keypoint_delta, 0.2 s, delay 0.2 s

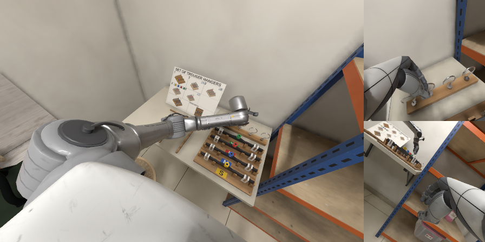R 298 781 -218, 23 87 44, 41 -50 76, 26, tips 15 30 134, 25 71 135, 6 72 136, -11 72 131. L 397 623 503, 23 96 -16, -55 -1 -83, 0, tips 19 -44 122, 20 -57 123, 7 -47 75, -11 -44 67. Base. Head 33 51. Camera 1593, 0 78 63, 100 0 0

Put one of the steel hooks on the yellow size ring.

R500500500498502496501498503t500500500 L486466478494499495497500493t501491496i501507497m500499497r500499497 B500500500
